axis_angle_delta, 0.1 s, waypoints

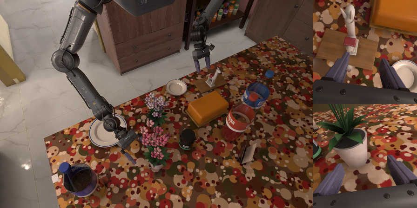R 522 -407 54, 89 23 -40, 25 -97 0, 94. L 309 195 129, 51 -5 -86, -10 -99 0, 66. Base. Camera 849 -533 942, -49 33 -81, 58 82 -1

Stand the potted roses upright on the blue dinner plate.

right position: 0.8 1.9 -0.6; rotation: 0.00 -0.01 1.00 10.5
left position: 0.0 0.0 0.1; rotation: -0.65 0.32 -0.69 0.5
base: 0.0 0.0 0.0
